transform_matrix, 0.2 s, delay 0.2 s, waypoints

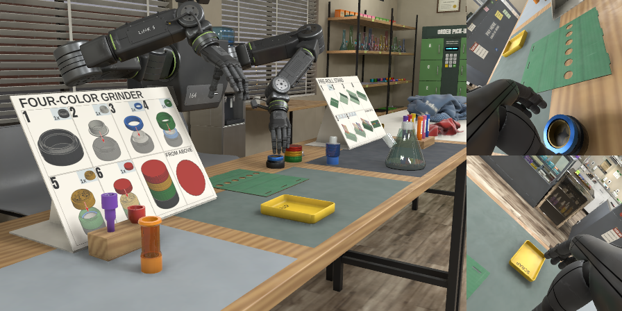R 456 -340 248, 0 0 -100, 100 0 0, 81, tips 13 -10 103, 18 89 104, 3 89 105, -11 90 102, -24 88 86. L 375 33 60, 0 1 -100, -55 83 1, 67, tips 13 1 105, 18 -79 106, 4 -79 106, -10 -80 102, -23 -79 90. Base. Camera 1131 -1302 319, -56 81 -18, 83 57 0
right matrix: 0.000 1.000 -0.001 0.456 1.000 0.000 0.002 -0.340 0.002 -0.001 -1.000 0.248; gripper: 0.081; thumb: 0.013 -0.010 0.103; index: 0.018 0.089 0.104; middle: 0.003 0.089 0.105; ring: -0.011 0.090 0.102; little: -0.024 0.088 0.086
left matrix: -0.835 -0.551 0.003 0.375 -0.551 0.834 0.013 0.033 -0.010 0.009 -1.000 0.060; gripper: 0.067; thumb: 0.013 0.001 0.105; index: 0.018 -0.079 0.106; middle: 0.004 -0.079 0.106; ring: -0.010 -0.080 0.102; little: -0.023 -0.079 0.090
base: 0.000 0.000 0.000

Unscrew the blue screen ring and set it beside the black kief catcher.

right matrix: 0.000 1.000 -0.001 0.456 1.000 0.000 0.000 -0.340 0.000 -0.001 -1.000 0.248
left matrix: -0.853 -0.522 -0.003 0.376 -0.522 0.853 0.001 0.034 0.002 0.002 -1.000 0.060; little: -0.023 -0.081 0.090
